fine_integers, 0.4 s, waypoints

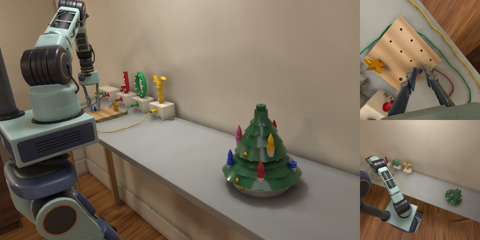R 351 546 41, 0 0 -100, -87 49 0, 26. Base. Camera -198 -901 438, 57 76 -32, 78 -62 -8
35084,54620,4089,15923,-27079,67,2557,0,0,0

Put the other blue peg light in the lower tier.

35066,54623,4047,15940,-27095,56,858,-38,18,0
